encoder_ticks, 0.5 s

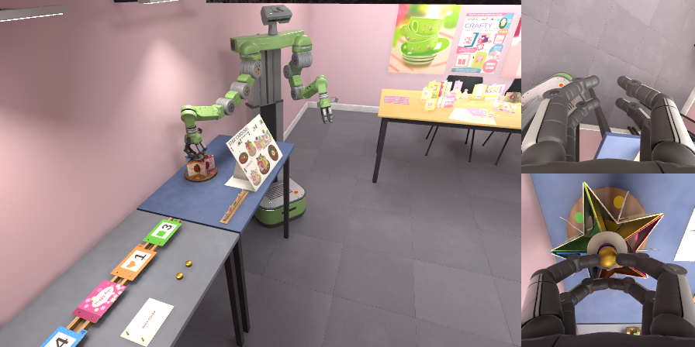R joints 61 51 9 47 128 138 26, 372 -721 126, 0 0 -100, 75 66 0, 18, tips 18 -17 131, 18 17 131, -18 6 130, -18 -6 129. L joints -4 -52 76 99 129 132 -73, 408 186 138, 33 2 -94, 84 -46 28, 24, tips 19 20 147, 18 -20 146, -18 -20 146, -18 20 146. Torso joints 731. Base. Camera 1916 -1113 952, -76 39 -53, 48 88 -4
2742,2633,2155,2580,3501,3615,2340,18,18,-17,131,18,17,131,-18,6,130,-18,-6,129,2008,1458,2917,3179,3515,3555,1216,24,19,20,147,18,-20,146,-18,-20,146,-18,20,146,731,0,0,2048

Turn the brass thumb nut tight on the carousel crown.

2763,2640,2098,2651,3471,3658,3031,4,18,-8,126,18,3,124,-18,-6,122,-18,5,123,2007,1459,2917,3178,3514,3555,1216,24,19,20,147,18,-20,146,-18,-20,146,-18,20,146,731,0,0,2048
